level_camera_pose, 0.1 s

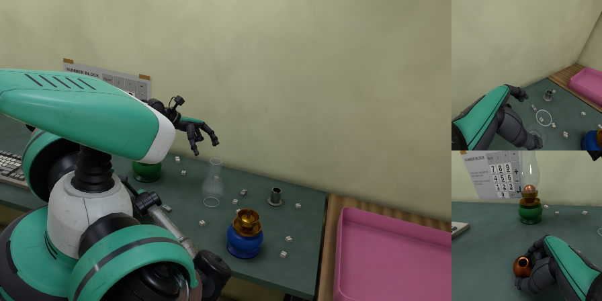R -249 844 1031, -61 77 20, 31 0 95, 29, tips 15 15 125, 15 75 126, 6 44 74, -10 41 66, -22 39 60. L -1 653 1167, 54 74 -41, -62 2 -78, 84, tips 15 3 124, 23 -96 126, 6 -96 126, -10 -40 66, -22 -39 60. Base. Camera 868, 5 49 87, 99 -11 0
R438711508439577520531500595029t500500500i500500500m500500500r500500500l500500500 L500663542554574459438502422084t500500500i500500500m500500500r500500500l500500500 B500500500

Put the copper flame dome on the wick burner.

R438711508439577520531500595015t500503499i500495499m500500499r500500499l501500500 Lt500501500r500500499
